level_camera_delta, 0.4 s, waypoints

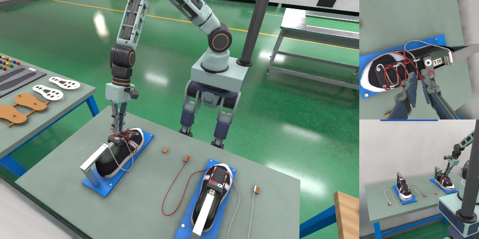R -243 538 488, -17 90 -39, -40 -43 -81, 12. Base. Camera 698, 1 71 71, 100 -2 0

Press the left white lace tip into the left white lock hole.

R503477450542510529500
